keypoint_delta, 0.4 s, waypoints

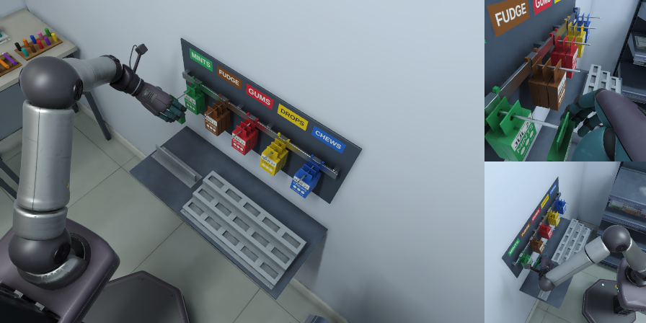R -185 819 766, 35 84 42, 76 0 -64, 53, tips 15 13 124, 21 81 125, 4 81 125, -12 75 122, -28 77 109. Base. Camera 1144, 4 83 56, 100 -4 0

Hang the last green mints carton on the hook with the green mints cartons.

R529504532512500491489500511t501512499i500493499m500495499r500500500l500500500
